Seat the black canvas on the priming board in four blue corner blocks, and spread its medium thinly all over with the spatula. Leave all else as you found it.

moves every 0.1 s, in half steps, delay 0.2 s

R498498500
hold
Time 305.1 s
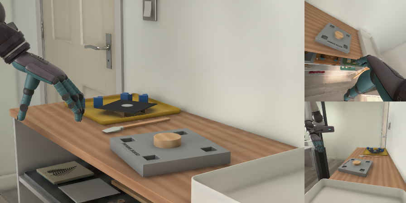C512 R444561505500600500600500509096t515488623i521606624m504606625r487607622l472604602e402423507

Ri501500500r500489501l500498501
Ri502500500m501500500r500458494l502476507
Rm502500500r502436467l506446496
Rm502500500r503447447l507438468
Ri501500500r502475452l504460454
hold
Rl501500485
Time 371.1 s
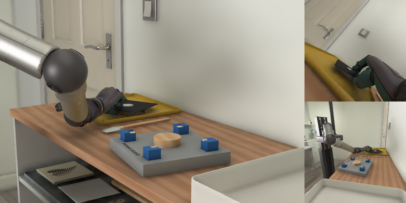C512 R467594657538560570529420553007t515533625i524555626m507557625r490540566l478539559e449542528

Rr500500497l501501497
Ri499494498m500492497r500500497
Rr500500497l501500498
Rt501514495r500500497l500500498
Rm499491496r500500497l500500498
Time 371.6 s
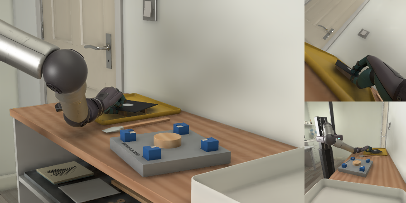C512 R467594657539560570529420552005t516537624i524556625m507557625r490540562l479540556e449542528

hold
Rr500501497l500501498
R500496500
R500480500504498498500
R500460502512498495500r499501498l500501498
R502436504517500490500
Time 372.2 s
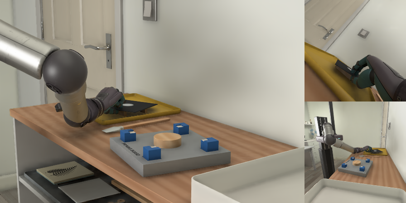C512 R467594657539560570529420552004t515537624i524556625m506557625r490541558l479541553e449542528

R503416508521500490500i498493497m500493497
R505394512523500488500i498492497r500502499e503484492
R507378509525500488500e503482490
R513376491525504488500e498478476
R519386464521508488500e490476457
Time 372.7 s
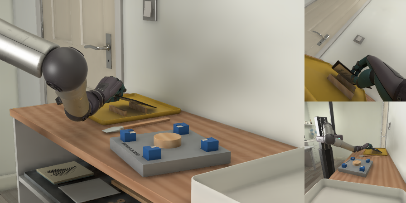C512 R468579659542548577523412542000t516541623i523555625m506554624r490542556l478542551e449540527

R525416425517514490500
R528450395511520493500t501509497m499494496
R532478372506522495500
R533492362504524496500e442478399
R533498360502524498500e436476400
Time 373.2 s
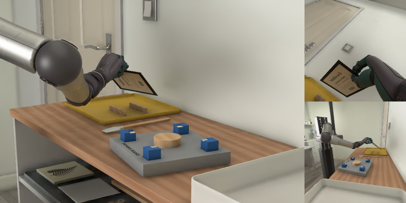C512 R473561648551536578520407530000t515541622i523555625m506555624r490543556l478542551e444535514

R533500360502524498500e431478406
R533500360502524498500
R533502360502524498500
R533500360502524498500t500508497m500494497
R533500360502526498500e425468429
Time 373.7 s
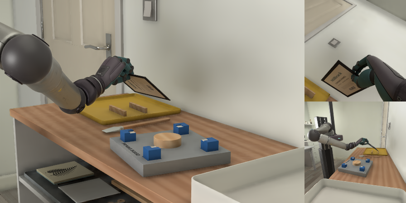C512 R480561620563534569523406525000t515541622i523555625m506555624r490543556l478542551e431529496

R533500360502526498500e426470437
R533500360502526498500e424470441
R533502360502524498500e427470449
R535500362502524498500
R535502362502524498500
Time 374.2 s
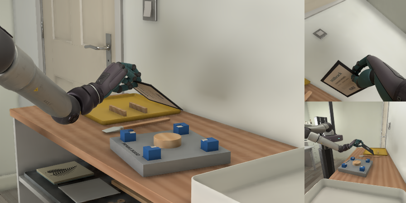C512 R486561592575532558525405520000t515541622i523555625m507555624r490543556l478542551e416523483

R533500362502524498500
R531500366502524498500e441472470
R530500375502524498500e447478475
R524500395502520498500e458486482
R518500420500514498500e471490489
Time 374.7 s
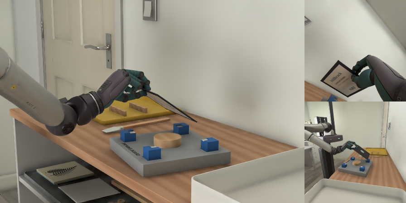C512 R493561564583531546527405515000t515541622i523555625m507555624r490543556l478542551e404517477

R509500453
R504498478500504500500
hold
R500498498500502500500
Rt500507498i499492497m499493497
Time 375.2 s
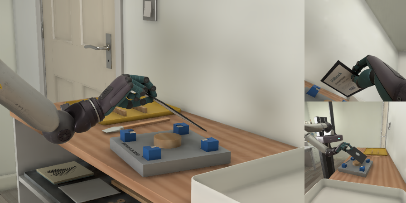C512 R496562551587530539528405513000t515541622i523555625m507555624r490543556l478542551e400515476

hold
R498500502
R500512504498502498500
R504522504496504498500
R504522504
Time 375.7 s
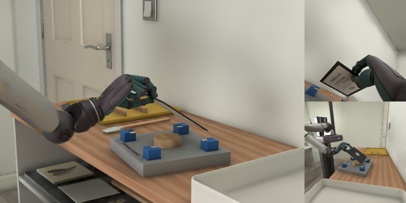C512 R496562551587530539528405512000t515540623i523554625m506554625r490543556l478542551e400516476

hold
hold
hold
hold
hold
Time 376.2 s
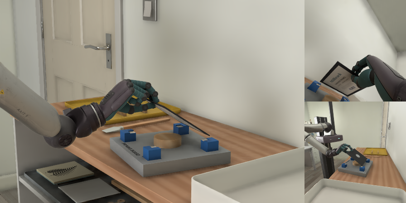C512 R497565551588531537527405514000t515540623i523553625m506554625r490543556l478542551e401518476

hold
R498498502
R496498504
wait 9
R496502500
R494506499
R494510499
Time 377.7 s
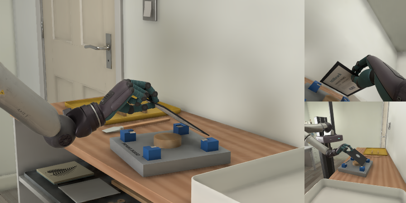C512 R497565552588531537527405514000t515540623i523553625m506554625r490543556l478542551e401518476

R494510499
R496510500
R496508502
hold
hold
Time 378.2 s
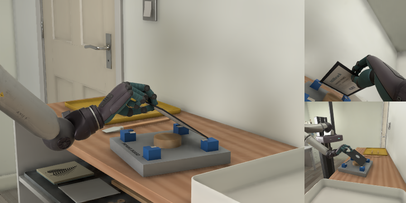C512 R496567551588531537527405514000t515540623i523553625m506554625r490543556l478542551e401519476

hold
hold
R496506500498498504500t501504499i499497499m500497498
R494514499499496510500t500501500i500499500m500499500
R490526497499496512500t500498500i500502500m500502500
R487536495497498512500t500496500i500504500m500504500
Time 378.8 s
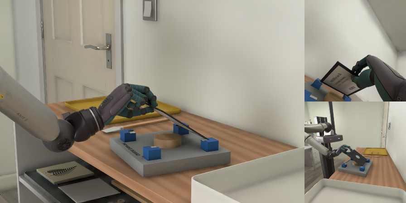C512 R496568551587532537528405514000t515540623i523554625m506554625r490543556l478542551e402519476

R487542495495500513500t500492500i501510500m500510500r500499502l500499501e498506500
R487546495493500515500t500490500i500509500r500496503l501497503e496504498
R490546497492500517500t500493501r500499505l501498505
R494546499492500519500r500499504l500499503
R496540500492500517500r500500507l500500502
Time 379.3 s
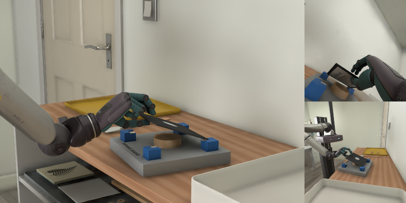C512 R494576550584540537537408516018t515530623i524563625m506564625r490541558l478540553e401519476

R498536502493500515500l500501503
hold
R498512500
Rl500500502
hold
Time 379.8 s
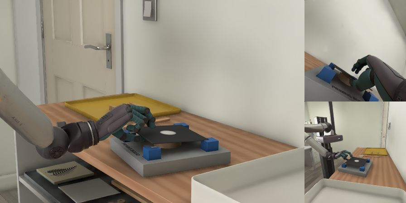C512 R493583550579550535546413520021t515528624i523564625m506565625r490540565l478540558e403518477

hold
R498500502l501499501
hold
R498502502
R498506502
R498508502
R498508502
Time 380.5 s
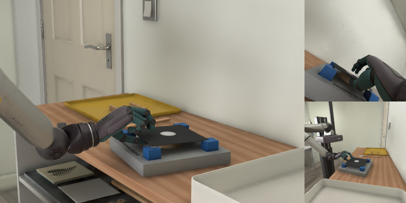C512 R493584550579550535546413520021t515528624i523564625m506565625r490540566l479539560e403519477

R498510502
R498510500
R498508500
Rt500501500
hold
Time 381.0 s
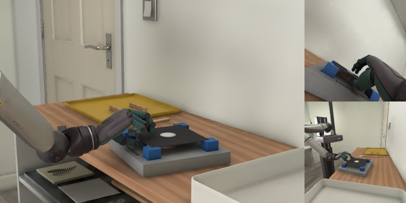C512 R493586550579550535546413520021t515528624i523564625m506565625r490540566l479539560e403520477

hold
R483500494498500504500
R469496487497500506500
R458484482495500509500e466462485
R460468484495498507500
R472442497493492507500
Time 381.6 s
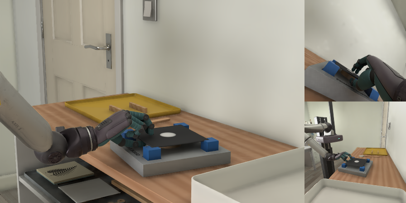C512 R491587549578552535548415521020t515529624i523564625m506565625r490540566l479539560e401518476

R485424510490484505500
R494416525484474506500
R499422534480468504500
R500434538478466504500e521390528
R499448534480470504500
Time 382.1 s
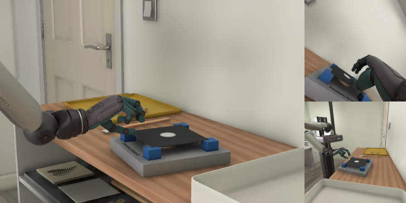C512 R487575550572558538549418531020t515529624i523564625m506565625r490540566l479539560e400499477

R498464524486478503500
hold
hold
hold
hold
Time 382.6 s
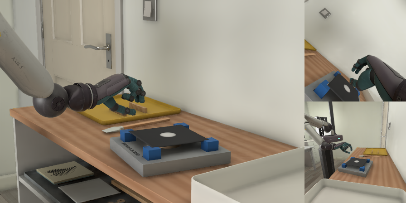C512 R487567555564564542545424547020t515529624i523564625m506565625r490540566l479539560e403486481

Ri500501501
Rt500495501i500506502m500497498
Rt500483502i498520503m499485486
Rt500469501i497532501m499478467
Rt501468499i495532498m500482460
Rt500473496i494522495m501493468
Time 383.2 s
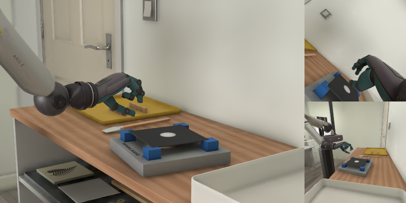C512 R487567555564564543545424547037t515514626i522584628m505550610r490540566l479539560e403486481

Ri494510497
Rt500493498m500500494
Rm500501495
hold
Ri500501500
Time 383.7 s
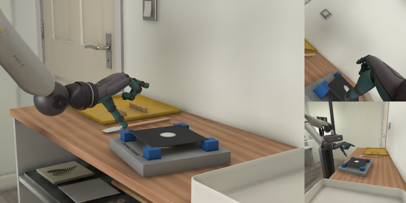C512 R487567555564564543545424547071t515488623i515605624m506543577r490540566l479539560e403486481

hold
hold
hold
R498502520494488501500t500514502i500491502
R498504542486476503500t500517500i500488502
R498506562478466504500t500515499i500488501
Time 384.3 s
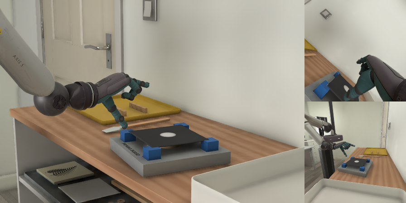C512 R487567555564564543545424547071t515488623i515605624m506544575r490540566l479539560e403486481

R499506572475460507500t500510493i500494499
R497508577473456507500t500511486i500498498
R500508578473454507500t501510485i500494490
R498508579473454507500t501511488i500490484e570454576
R500506580472456505500t501511494i501490483
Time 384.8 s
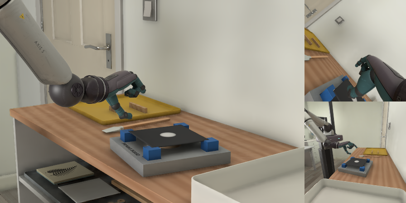C512 R486569567551572547533434567039t515512615i515590626m506544575r490540566l479539560e416477491

R498506581472456505500i502491490
R498508581472456505500i502490496
R498508581473454507500t500500499i500500502m500500499l500500499
R498508581473454507500t500499500i500496499l500500499
R498508581471454507500i500497499l499500500
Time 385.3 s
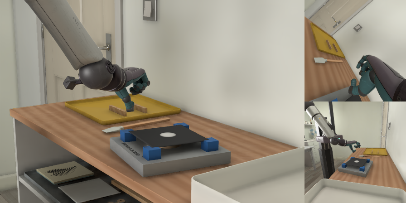C512 R486571583533583545512449585019t517524606i517572608m506544575r490540566l479539560e429469508

R498508581471456507500t500501501l500500501
R498508583473456507500t500501500i500497499l501500500e545484616
R498508583472456505500t500499500i500500501m500500501l501500500e541490615
R498508583472456505500t500502499i500497499m500500499l500500499e538498617
R496508581472454505500t500501500i500501500m500500501l499500500e534502621
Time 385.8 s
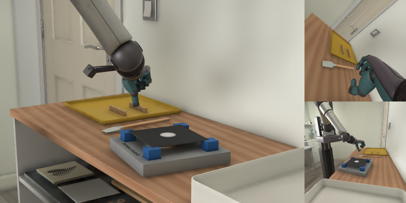C512 R486573599516592536487466593017t517524606i517569607m506544574r490540566l479539560e440464531

R496510581473454507500t500501500l500500501e530510624
R496514583473454507500i500501501m500500501l500500501e527518634
R496522583471456507500l501500500e522528647
R496534581472456505500e517540657
R497556573474462505500e515556653
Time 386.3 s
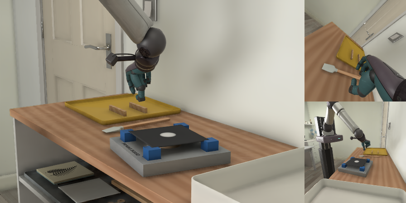C512 R486576614502598521459481589017t517525606i517570608m506544574r490540566l478539560e447466556

R496574561480468504500e514572639
R496578541486478503500e509570610
R496568522492486501500
R499544506
R498522500
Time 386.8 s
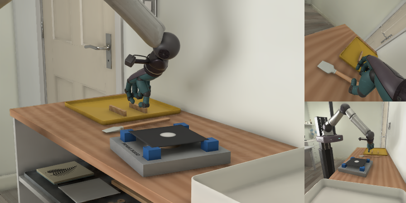C512 R485588627495600506440492580016t517525606i517569608m506544574r490540566l479539560e450478581

hold
hold
hold
hold
hold
R498498496
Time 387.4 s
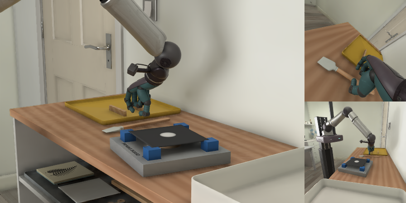C512 R485593627495600505439493579016t517525606i517569608m506544574r490540566l479539560e450480582

R499498494
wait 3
R498498498
hold
hold
R498514498
R498530498
R498542498
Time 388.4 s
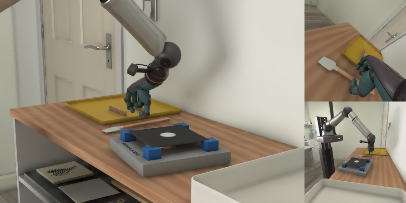C512 R485593627495600505439493579016t517525606i517569608m506544574r490540566l479539560e451480582

R498542498
R498538498
R498534498
hold
R498512498
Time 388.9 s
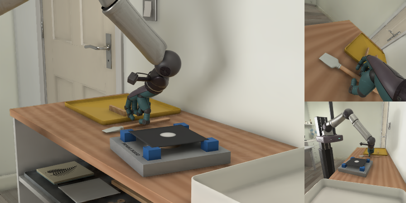C512 R485600627495600505439493579016t517525606i517569608m506544574r490540566l479539560e452486583

hold
Rt501505501i501495500
hold
Ri501495500
Rt500502500i500495500
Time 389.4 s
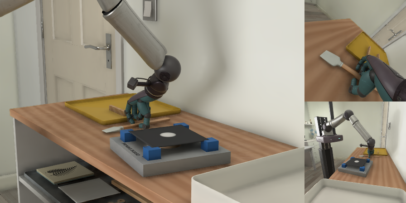C512 R485602627496600505439493579014t517526606i518567608m506544574r490540566l479539560e453487583

Ri500495500
Rt500502500i500495500
Rt500503500i500495499
R498500498t500504500i500495499
Rt500499500i500499499
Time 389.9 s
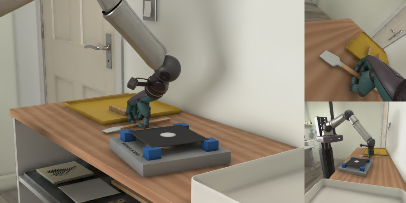C512 R485602627496600505439493579006t517530606i518560608m506543574r490540566l479539560e453487583

Rt501502499i501497498m500500499r500500499l500500499
Rt501504498i501495497m500500497r500500497l500500497
Rt501506498i501494497
Rm500500497r500500497
Rt500505498i501492497m500500497r500500497l501501497
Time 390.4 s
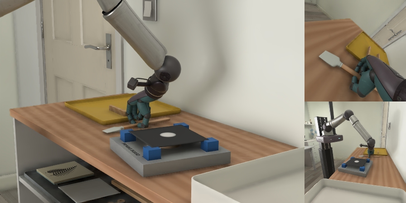C512 R485603627495600505439493579004t518532606i518559608m506544573r490540564l479539558e453487583

Rm500500497
Rm500500497r500500497
Rm500500497r500500497l500500498
hold
Rm500500497r500501498l500500498
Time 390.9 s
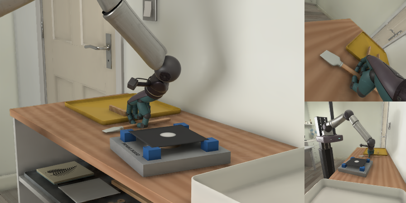C512 R485602627495600505439493579003t518533606i518559608m506544568r490540560l479540554e453487583

R498496498
R498480498m500500497r499501499l500501498
R498460498
R500440498m500501498r499501499e487458493
R500430496500502500500e485450487
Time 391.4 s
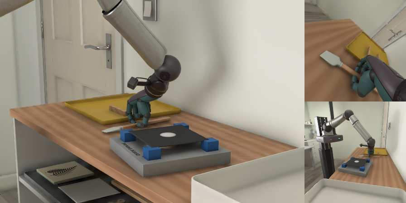C512 R485600627495600505439493579003t518533606i518559609m506544564r490541557l478541551e452486583

R503424488500506498500
R506420477500512496500r500502499l500501500
R514412454499522492500
R522402436497532486500
R526396419496542484500
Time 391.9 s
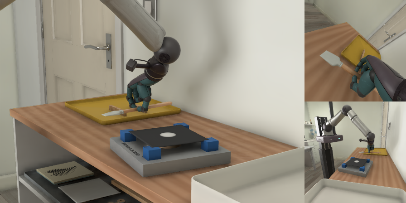C512 R486586624498600505443494582003t518533606i518559609m506545563r490543556l478542551e448473580

R529398411496546482500
R529412405496548480500e442408443
R531426405496548480500
R531444405496550480500
R531460405496550480500
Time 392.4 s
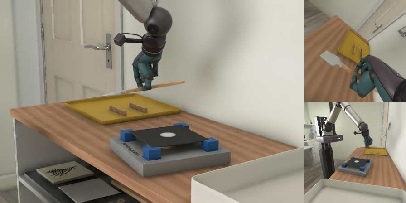C512 R492568607511599501470502595003t518533606i518559609m506545563r490543556l478542551e437454570

R531476407496550480500
R531486407496550480500
R531494407496548480500
R531496407496548480500
R531498407496548480500
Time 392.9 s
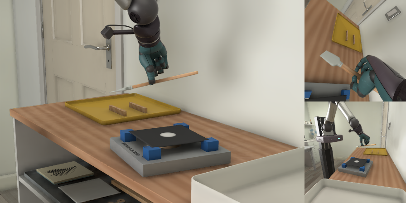C512 R499563589523597493504507600003t518533606i518559609m506545563r490543556l478542551e430446563

R533500406496550480500e486488455
R533500406496550478500e489492451
R533500408496550478500
R533500408496548478500
R533498408496548480500
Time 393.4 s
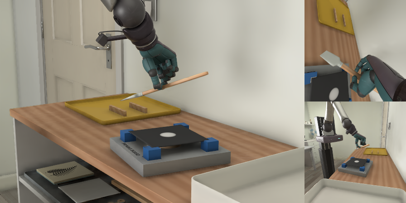C512 R506562570531593481537506593003t518533606i518559609m506545563r490543556l478542551e427443555

R531500409496550480500
R531500409496550480500
R531502407496550482500
R533502408496550482500
R535498408494550480500
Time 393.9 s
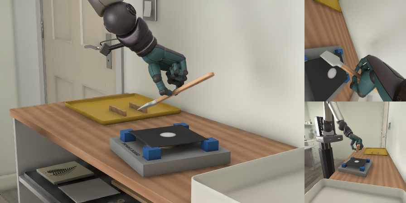C512 R512563552535588468566502575003t518533606i518559609m506545563r490543556l478542551e427444549

R535496410494548478500
R532494417494544480500
R527494429496538482500
R520494454t499504498i502492495
R510496475497514492500
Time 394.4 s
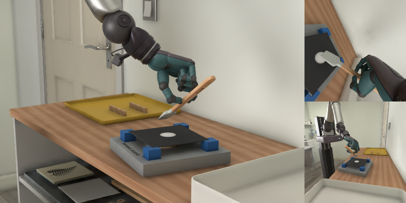C512 R518563534532583455586495551003t518533606i518559609m506545563r490543556l478542551e432448562

hold
hold
hold
hold
R498512498
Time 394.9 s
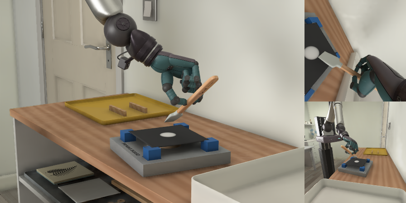C512 R520563531532581452589493546003t517533606i519559609m506545563r490543556l478542551e434450565

R498528500502502500500
R498542500
R500548500504502498500
R498546500
R496542502
